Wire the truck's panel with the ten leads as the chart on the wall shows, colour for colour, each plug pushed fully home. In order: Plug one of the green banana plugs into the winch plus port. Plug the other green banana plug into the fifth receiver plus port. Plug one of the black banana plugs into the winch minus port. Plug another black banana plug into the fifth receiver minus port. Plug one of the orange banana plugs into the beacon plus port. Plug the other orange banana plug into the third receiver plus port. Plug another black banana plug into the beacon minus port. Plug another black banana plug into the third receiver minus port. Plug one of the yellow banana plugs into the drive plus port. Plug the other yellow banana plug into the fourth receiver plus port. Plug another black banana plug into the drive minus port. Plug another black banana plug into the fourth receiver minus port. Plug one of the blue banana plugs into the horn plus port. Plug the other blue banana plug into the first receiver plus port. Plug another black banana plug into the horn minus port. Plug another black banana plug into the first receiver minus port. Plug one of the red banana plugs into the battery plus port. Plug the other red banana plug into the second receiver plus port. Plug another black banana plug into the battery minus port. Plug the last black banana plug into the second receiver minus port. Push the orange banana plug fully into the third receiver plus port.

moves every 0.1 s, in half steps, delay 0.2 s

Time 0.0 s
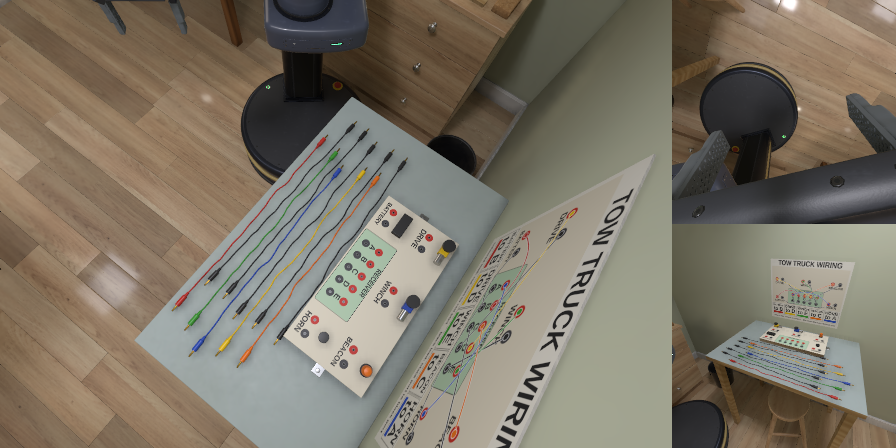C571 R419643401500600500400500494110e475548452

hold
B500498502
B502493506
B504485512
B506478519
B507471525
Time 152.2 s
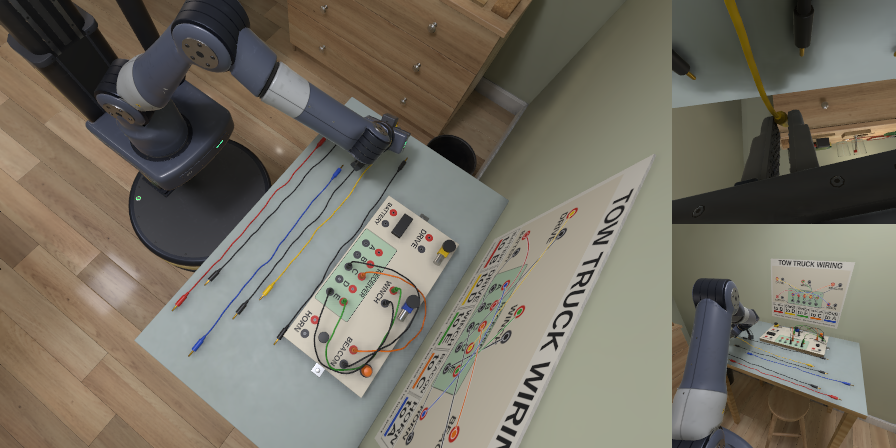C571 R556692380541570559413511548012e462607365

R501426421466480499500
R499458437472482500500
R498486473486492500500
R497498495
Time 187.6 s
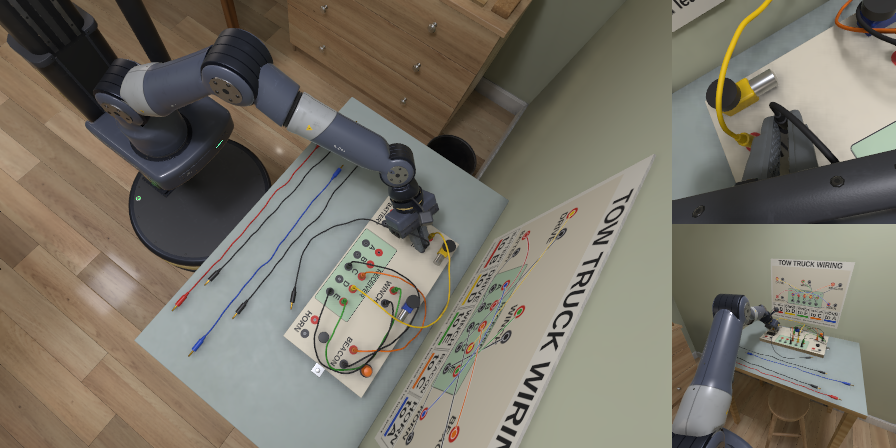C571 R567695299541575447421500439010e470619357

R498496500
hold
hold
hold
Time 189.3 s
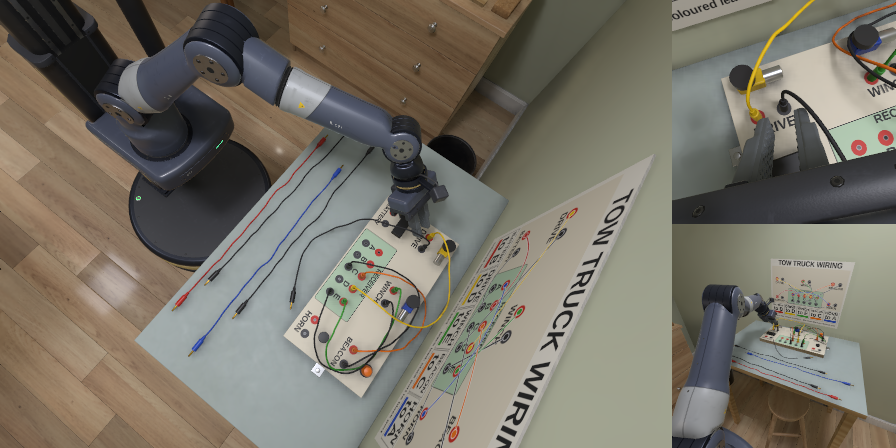C571 R562680306534580450435481426021e465611361

R450456497490464543500
R439466485488464543500
R429476472487464545500
R421486460487464545500
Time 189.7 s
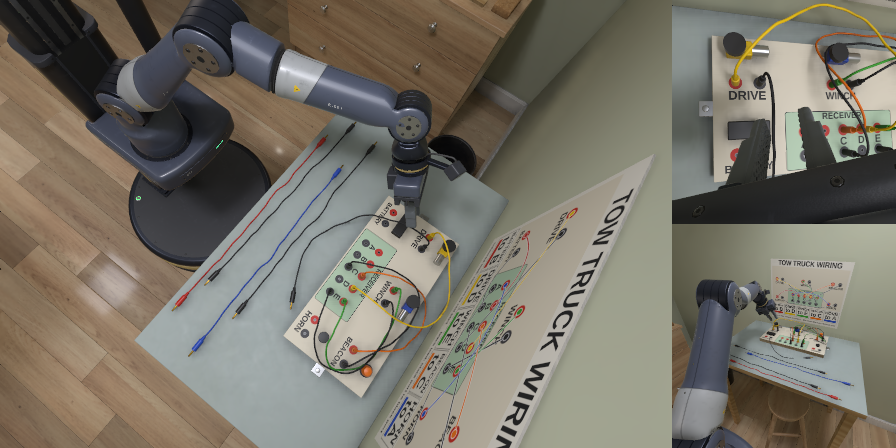C571 R553668307520585451468458415028e462607362

R414494451489464545500
R410496449489464545500
R410500449488464543500
R412498451488464543500
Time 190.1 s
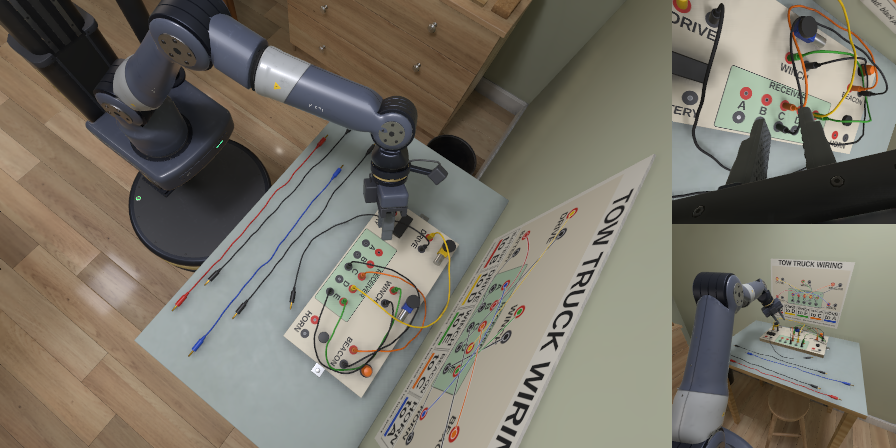C571 R536666298506584447508447416028e456602361

R412498451488464543500
R410498449487464545500
R410498449487464545500
R412500449490466543500
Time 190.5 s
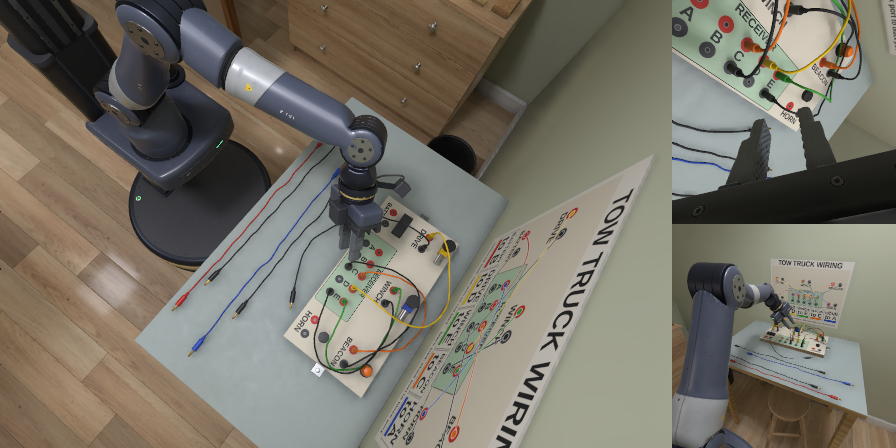C571 R517666287495579439547448429028e448597359

R418506452490466543500
R425516457487464545500
R438530467488464543500
R451548475488464543500
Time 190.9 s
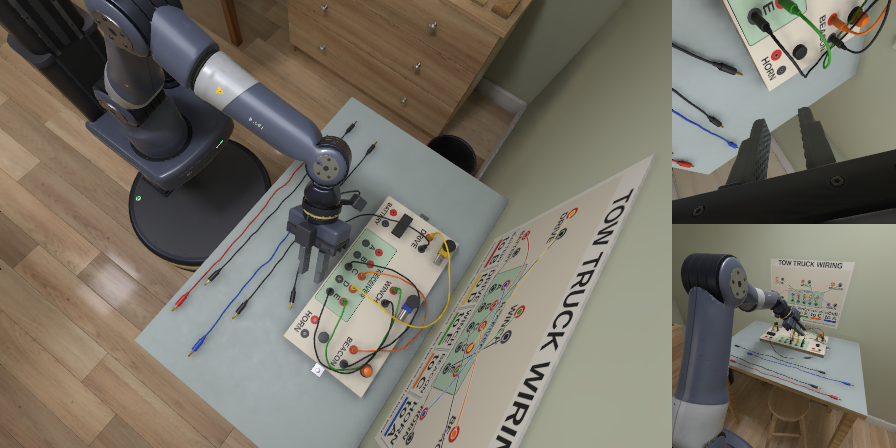C571 R499667276487571431579465449028e440593358

R472570486488466541500
R489584494490468539500
R498580500492478527500
R498568502496486516500
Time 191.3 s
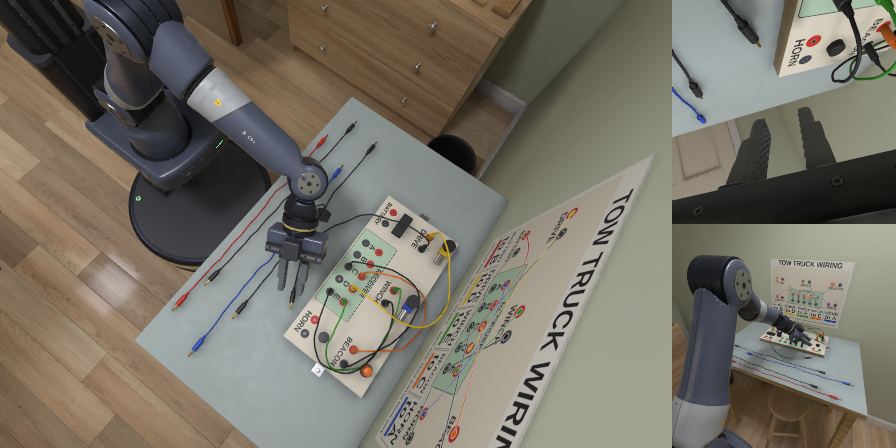C571 R490680271486560421596490475028e440594355

R498552502
R498536500500498502500
R498518500
hold
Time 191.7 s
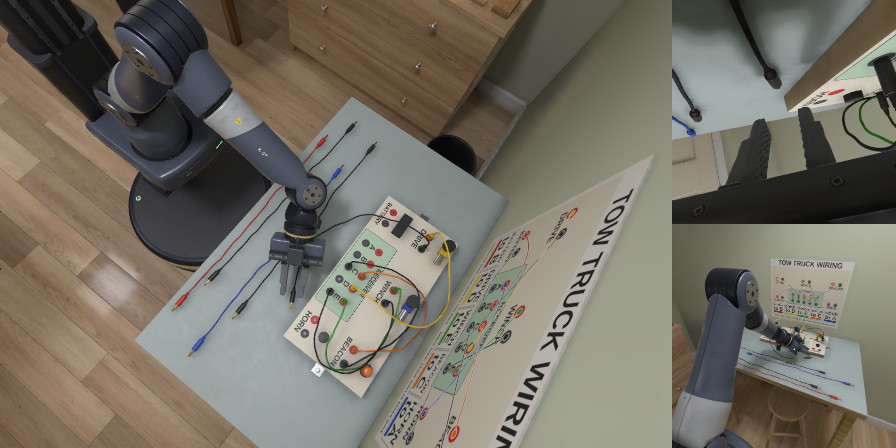C571 R490694271487556418599500485028e447600351

hold
R498508500500502498485
R498518500
R498524500
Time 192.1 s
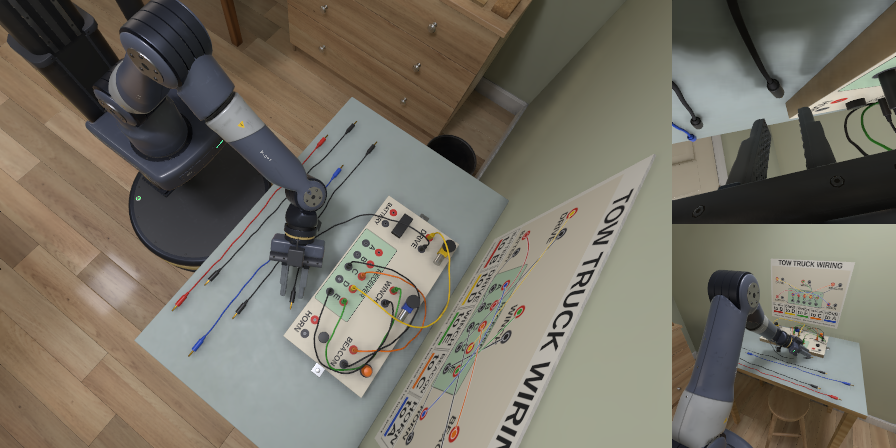C571 R490695271487556418599500485028e449601351

R498524502
R498522502
R500516500
R500508500
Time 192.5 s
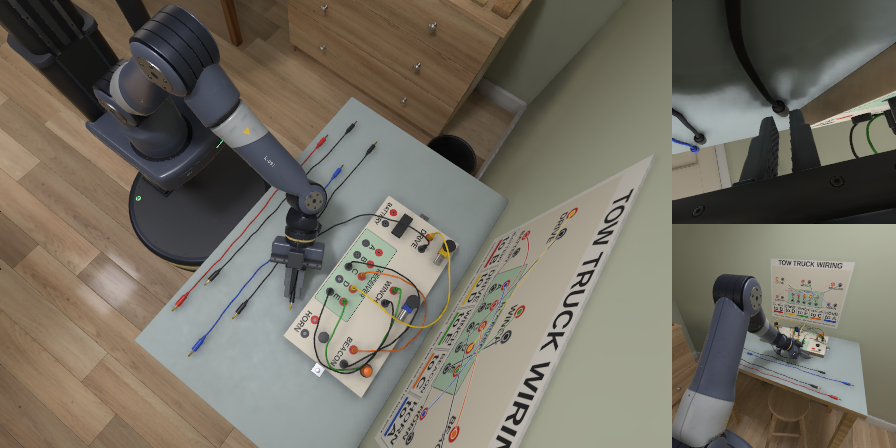C571 R490701271487556419599500484013e451603349

R498502500
hold
hold
R498500502498500500487
hold
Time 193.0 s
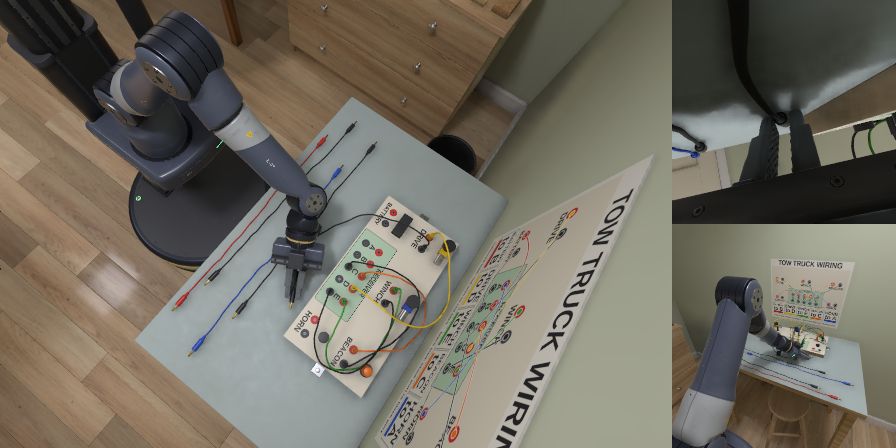C571 R490703271487556418599500484013e452605348

R500500500500500500500
hold
hold
hold
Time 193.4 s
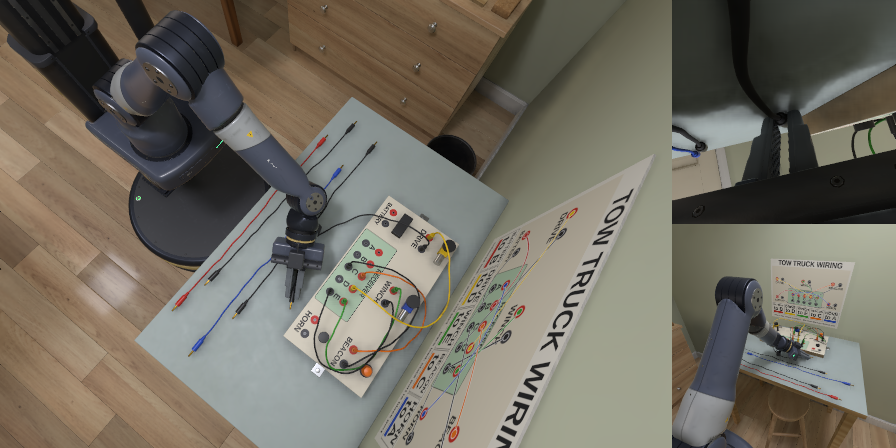C571 R490703271487556418599500484010e452605349

R498480500
R500458500500502498500
R507434495503510490500
R518418488509518481500
R527406484512524473500
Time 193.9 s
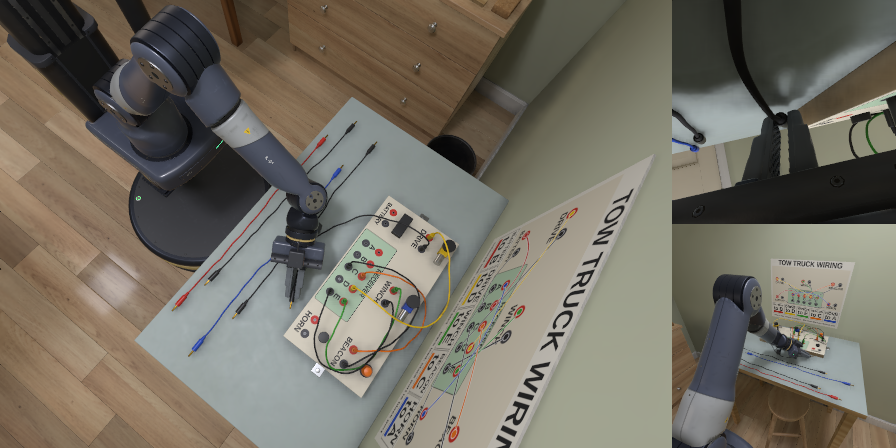C571 R490698271487556418599499483010e451603350

R531398480513528467500
R533394479513532466500
R533398481513532467500
R537398479513532466500
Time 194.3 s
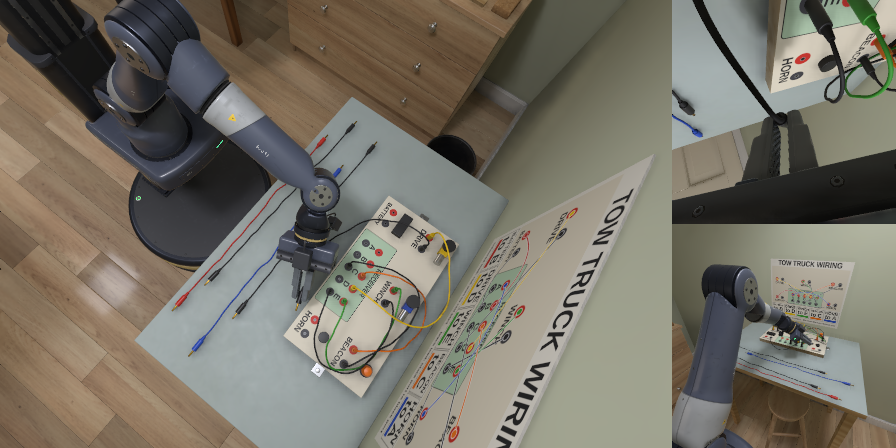C571 R496679268485565426593483466010e444597352

R540404477513532464500
R540412475510534457500
R542424474507534449500
R544436474504532444500
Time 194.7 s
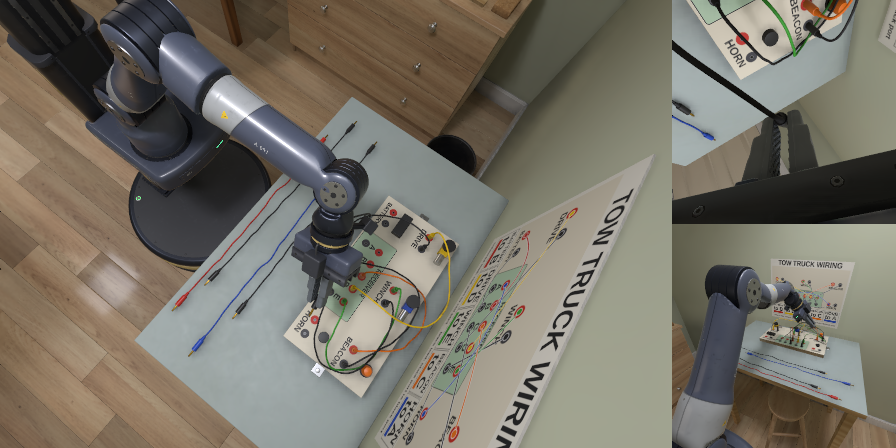C571 R504657263486576437575466443010e445598349

R544442472503532440500
R546450472503530436500
R546458472505528436500
R546462472505524436500
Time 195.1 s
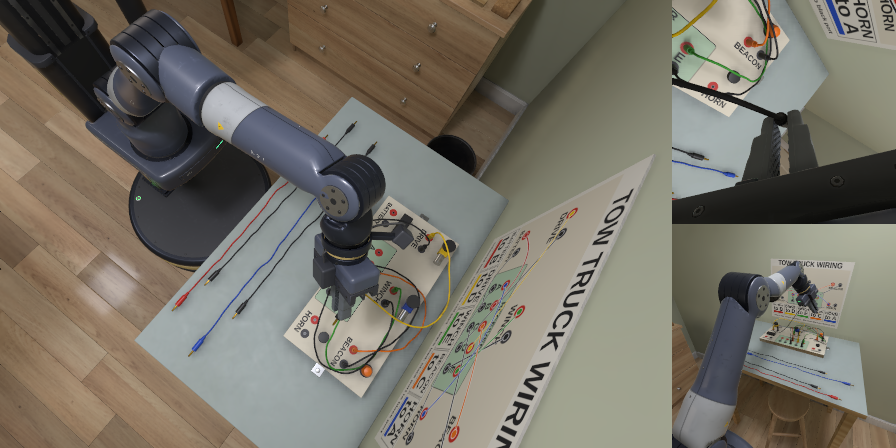C571 R514643258504581442539445426010e446602345

R546466472505522434500
R544468474506520432500
R546468474508520432500
R544470476513518437500
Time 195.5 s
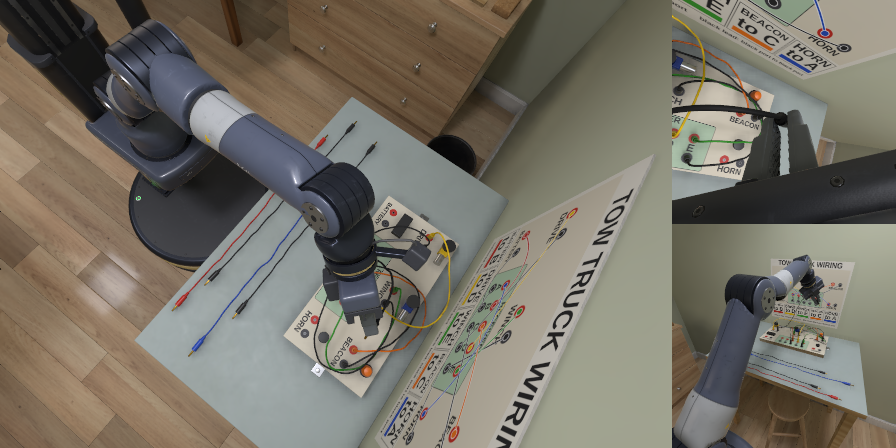C571 R525635251531575442495440420010e444602342

R541478482516514444500
R529488492520514448500
R515502510523514453500
R488526539519510464500
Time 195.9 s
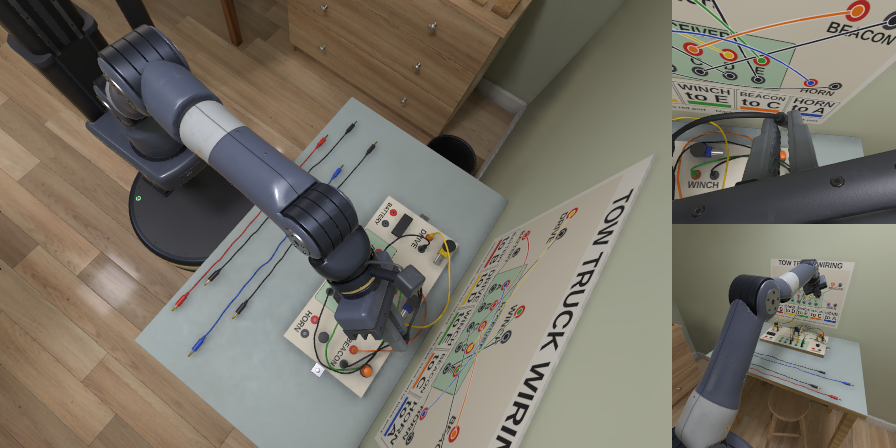C571 R535629246555560442459459418010e443603339

R461548561513506478500
R445562575513504492500
R440568580520504505500
R440570582523504511500
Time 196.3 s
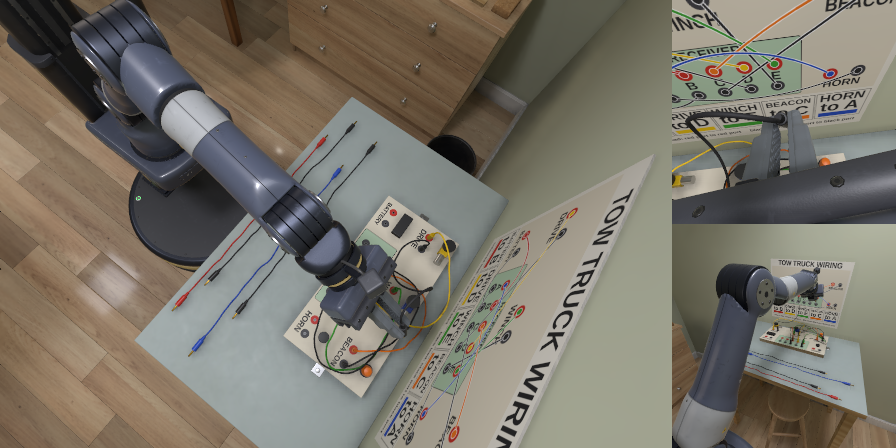C571 R533634253566551445444484418010e435595345

R440572582522504513500
R438574582522504513500
R440574578522504513500
R450586568522504515500
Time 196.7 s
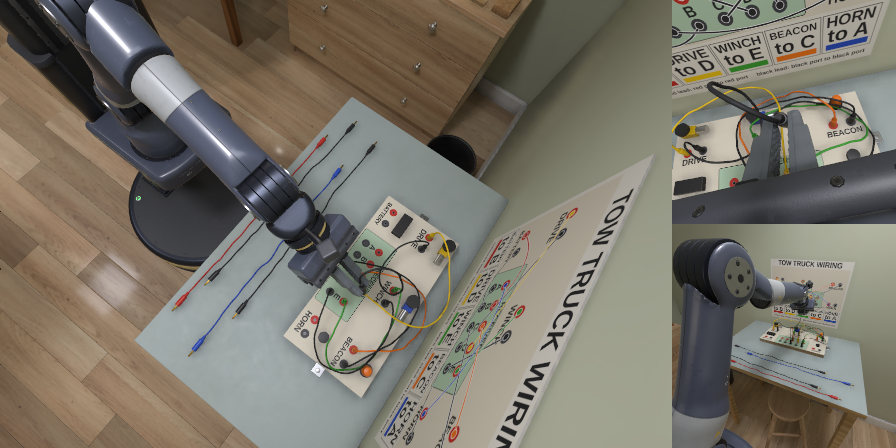C571 R521649271561562451442493419010e426587355

R464600551520504517500
R482610530518502519500
R497610508517500521500
R512594490512500516500
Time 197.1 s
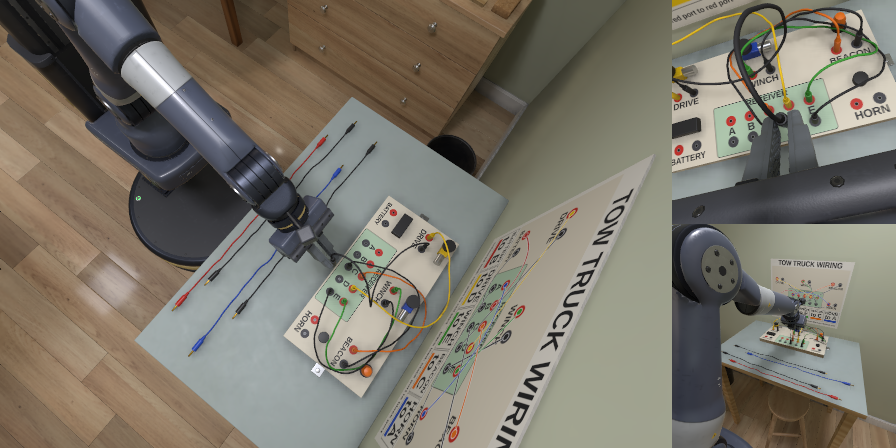C571 R510668285553575460440500420010e424585359

R523566479
R527540480
R525516481
R516502486
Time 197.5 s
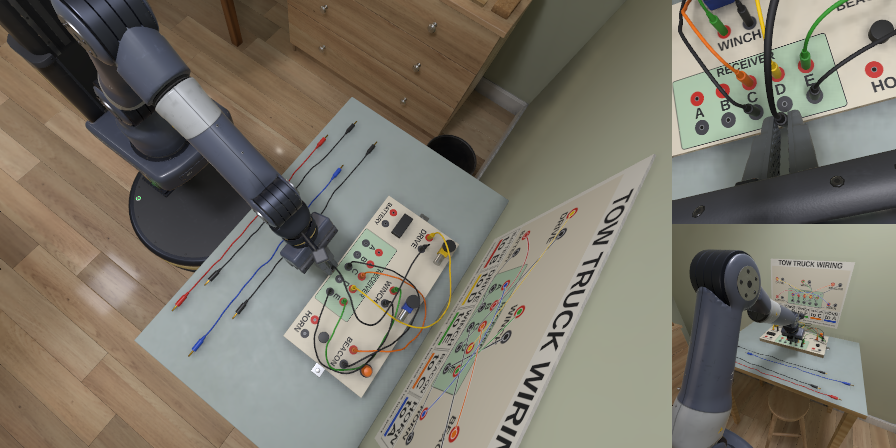C571 R512688284544583466439500420010e434592351

hold
R500498500
hold
hold
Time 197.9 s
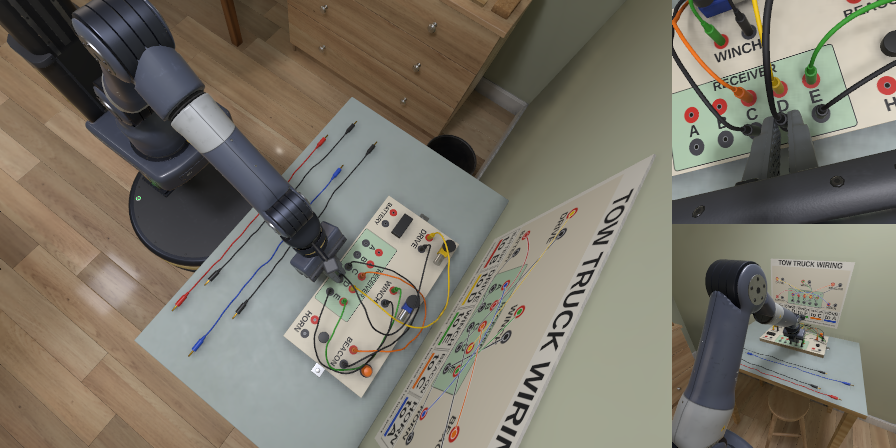C571 R516691281544583466439500420010e438595348

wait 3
R500502500
R500504500
R498506500
R498506502
R498508502
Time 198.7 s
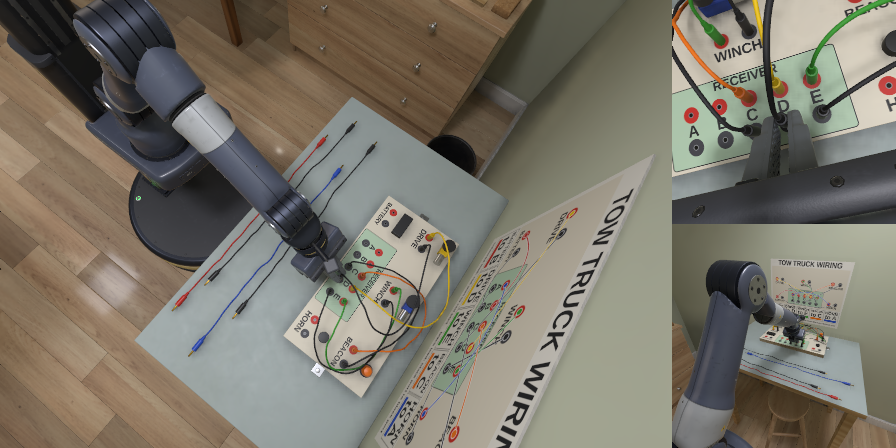C571 R517691281544583466439500421010e438595348

R498508502
R498510502
R498514502
R498518502502500502500
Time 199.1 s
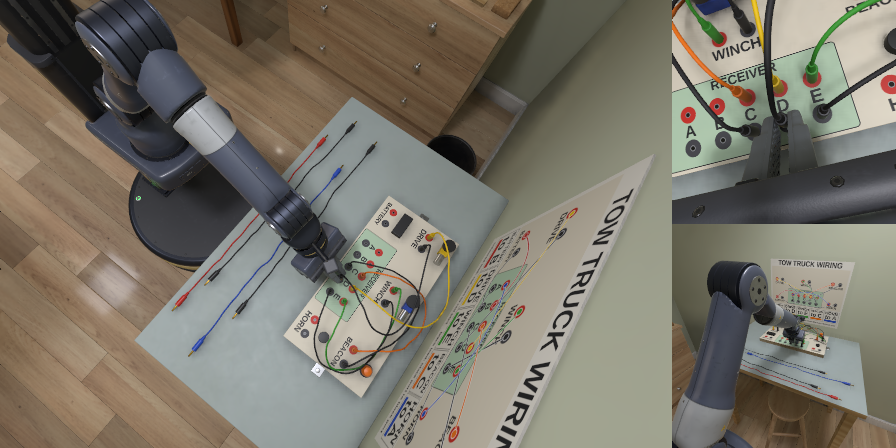C571 R517693281545583466439500420010e438596347

R498518502504500503500
R496520501
R496522501503500505500
R496526501
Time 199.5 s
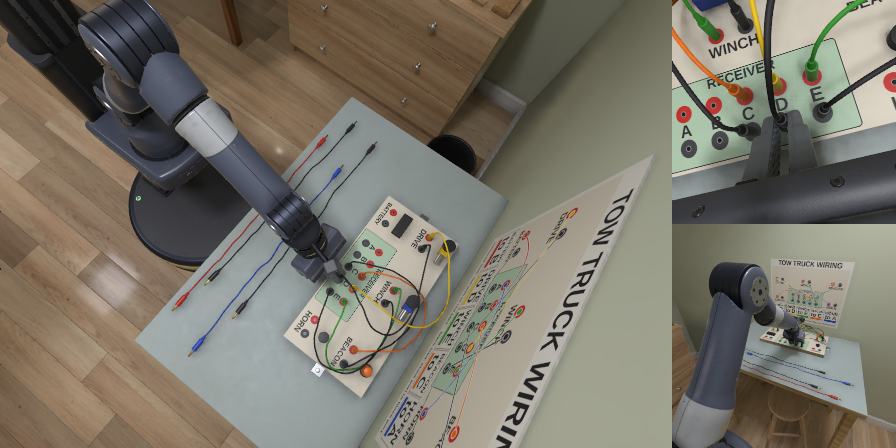C571 R517694281545583466439500421010e439596347

R498522502503500505500
hold
hold
R498512502
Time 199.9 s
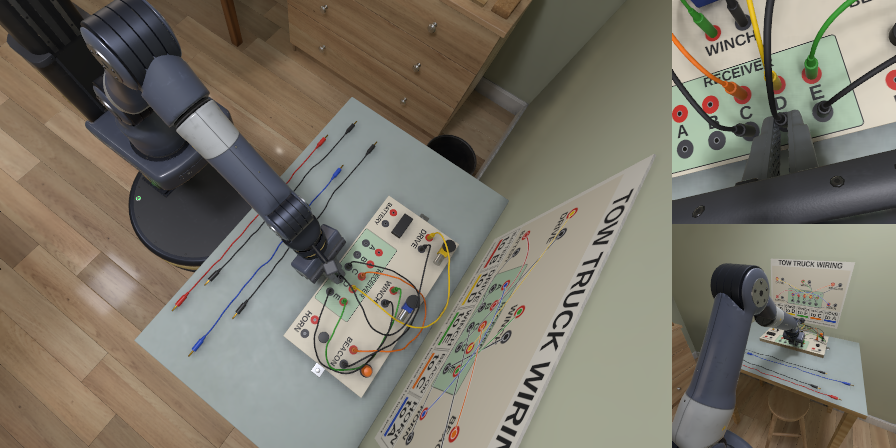C571 R517696281545583466439500421010e440597346

R498504502502500502500
R498500502
R498496502500500500500
hold
hold
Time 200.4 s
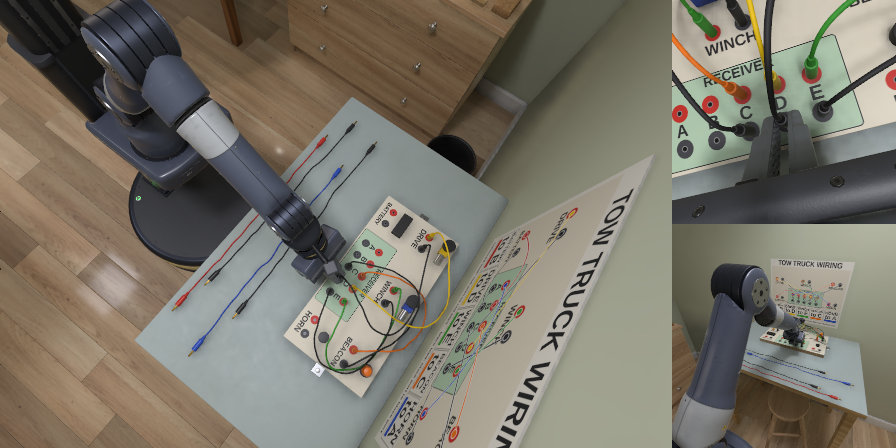C571 R517696281544583466439500421010e440597346

hold
R498498502500500500511
hold
hold
R498498500
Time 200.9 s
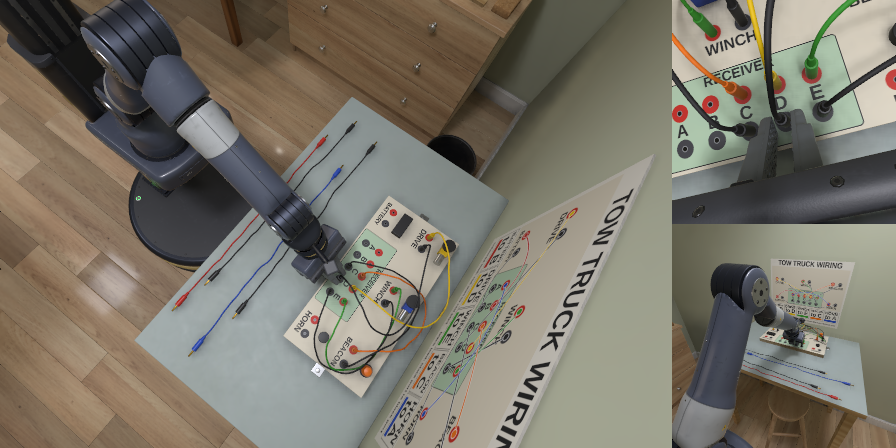C571 R517696281544583466439500421020e439597346

R498496500
R491484505
R486466510500498502500
R477446517498492512500
R471434520497484524500
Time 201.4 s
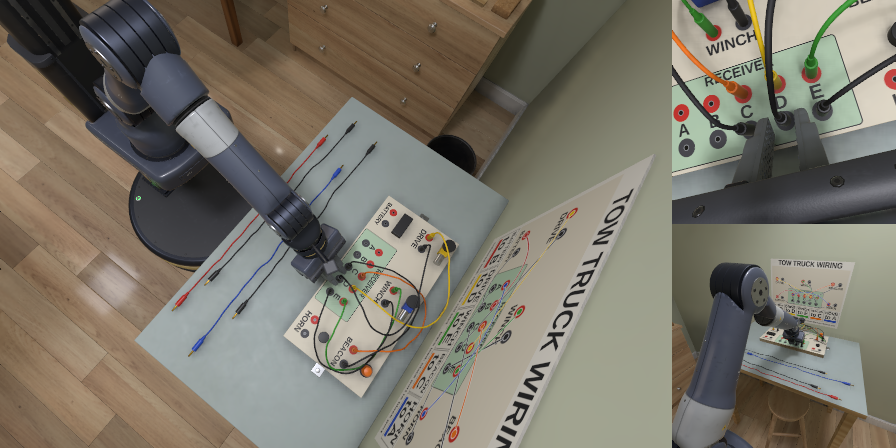C571 R516694282544583466439500421021e439596347

R466422523495474534500
R462420523496470542500
R452428509493468546500
R440440493493466548507
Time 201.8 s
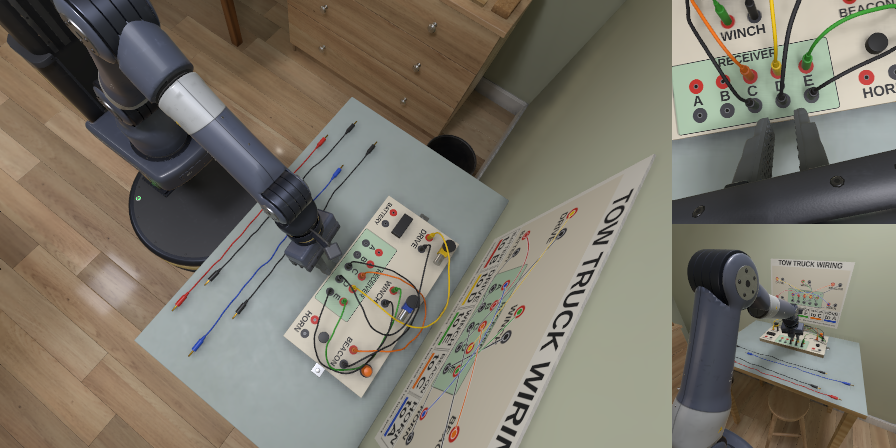C571 R510681286534589469450489414021e433591353

R429458476493468546500
R419474460493468546500
R412488449496470544500
R411496443496472542500
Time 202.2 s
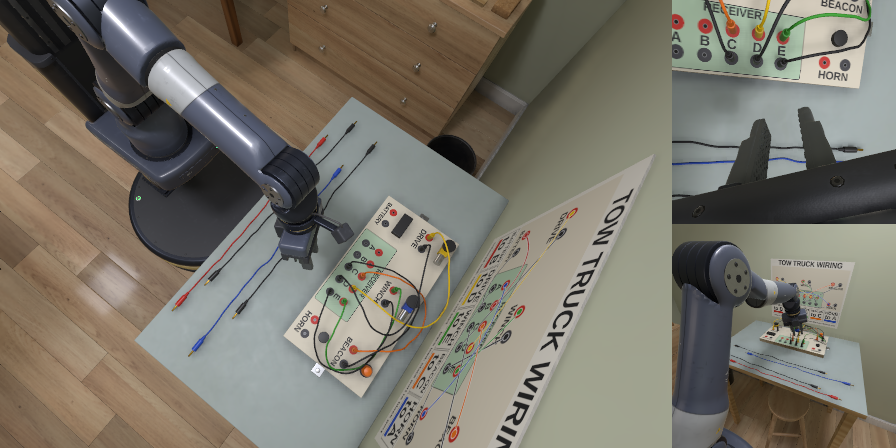C571 R498668285511595470478472406028e430589356

R412500439494472540500
R414500441495472538500
R412500441494472540500
R410500438492472539500
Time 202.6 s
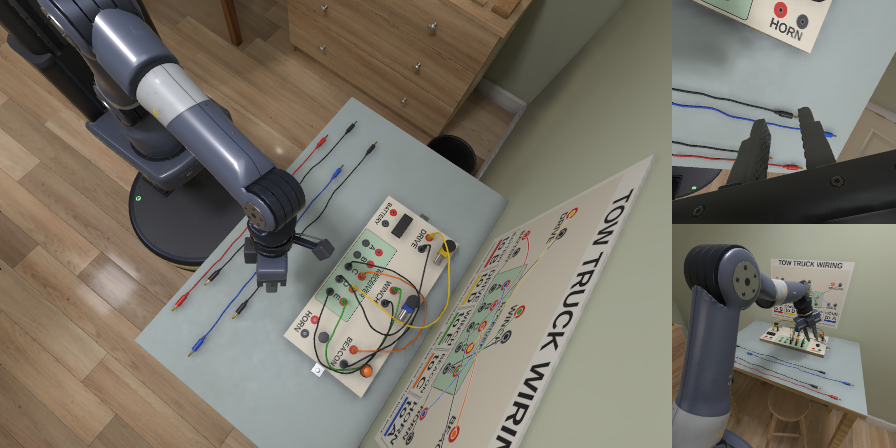C571 R480666273488593466509467406028e429590351

R414500441492474539500
R414502441494472540500
R414506441494470540500
R417514446492470541500
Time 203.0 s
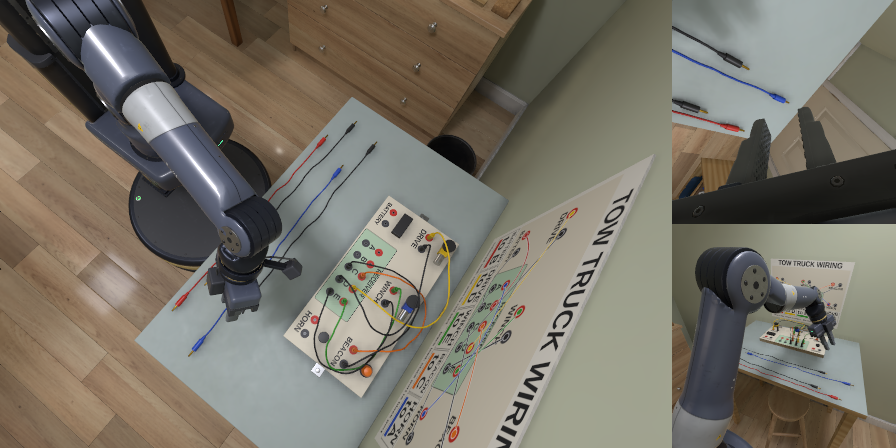C571 R461666260470585458537470412028e427591348

R430534453492470543500
R445556464494470544500
R469576479494470540500
R489588492495474536500
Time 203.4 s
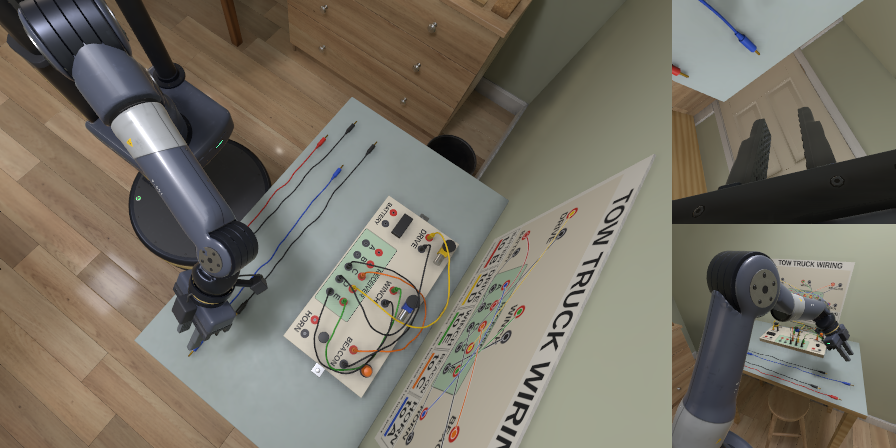C571 R443670248456572446564482425028e426592343

R500582500495482523500
R500568502496490512500
R498550502499496506500
R498534502
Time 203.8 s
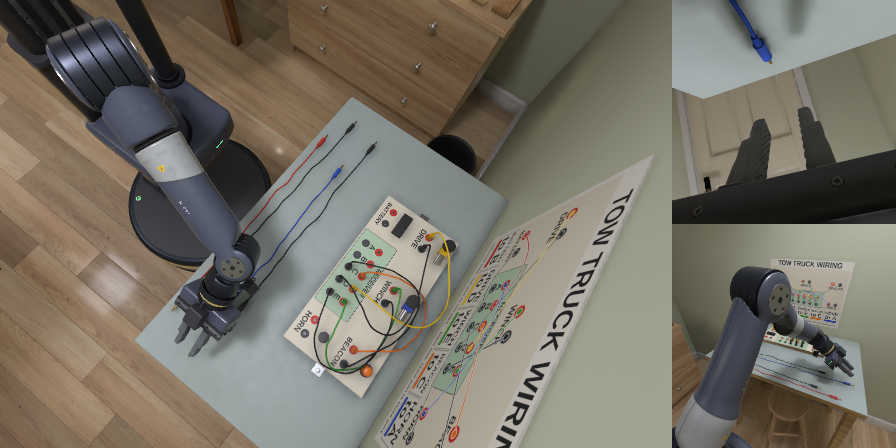C571 R439687245450558435579498438028e431598336

R500516502
hold
hold
hold
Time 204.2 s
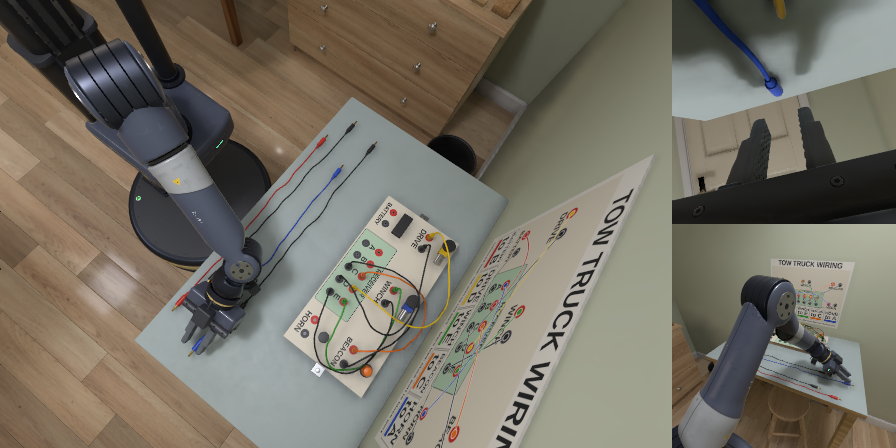C571 R439695246450556434580500440028e434602333

R498508502500498500485
R498520502
R498526502500498498500
R500526502
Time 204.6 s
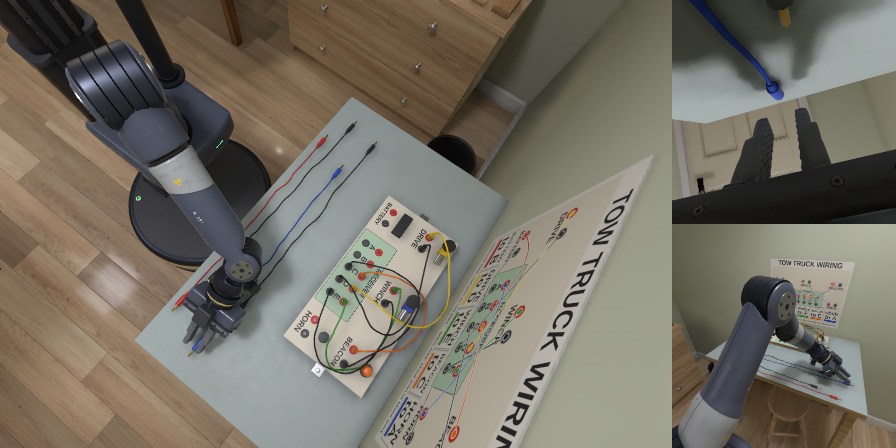C571 R439696246450556434580500440019e434602333

R498522502
R498516500
R498508500
R500504502
